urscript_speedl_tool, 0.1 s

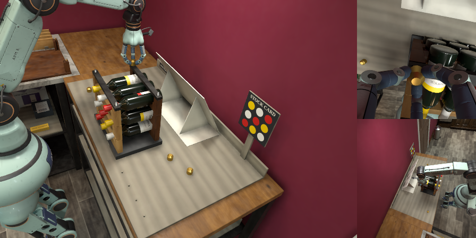R -142 568 1038, -1 100 0, 18 0 -98, 19, tips 0 -18 145, 15 8 145, -15 9 145. Base. Camera 868, 7 65 76, 99 -11 0

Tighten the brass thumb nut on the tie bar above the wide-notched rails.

speedl(in_tool([0.000, 0.000, 0.000, -0.01, 0.01, 2.12]), a=5)
rq_move(219)
set_thumb([0.000, 0.000, 0.000])
set_index([0.000, 0.000, 0.000])
set_middle([0.000, 0.000, 0.000])
set_base([0.000, 0.000, 0.00])
